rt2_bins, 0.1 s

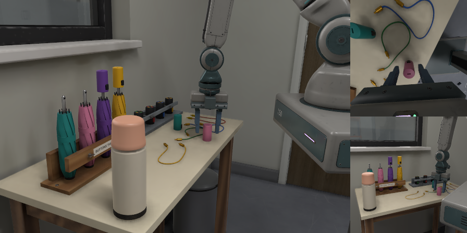R 359 -173 740, 0 0 -100, -100 1 0, 52. Base. Camera 472 770 1062, -1 -96 -29, -100 0 2

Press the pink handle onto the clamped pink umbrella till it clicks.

0 128 128 126 128 128 128 135 128 128 128
